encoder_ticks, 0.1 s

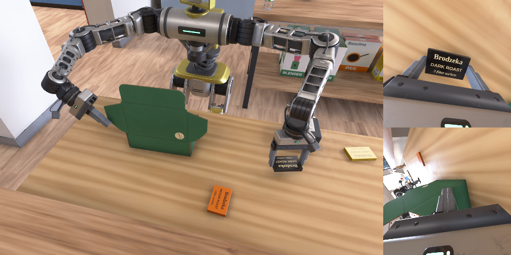R joints 84 43 -87 64 -45 72 -168, 556 -170 138, 0 76 -65, 0 -65 -76, 0. L joints 107 70 -122 87 -88 68 -143, 468 454 56, 13 5 -99, 35 -94 0, 94. Torso joints 358. Base. Camera 1069 308 711, -69 -22 -68, -31 95 0
3003,2541,1062,2777,1534,2873,134,0,3270,2843,660,3041,1046,2824,416,94,358,0,0,2048

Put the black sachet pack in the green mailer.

3003,2541,1062,2777,1534,2873,134,0,3310,2870,676,3171,1013,2876,506,92,358,0,0,2048
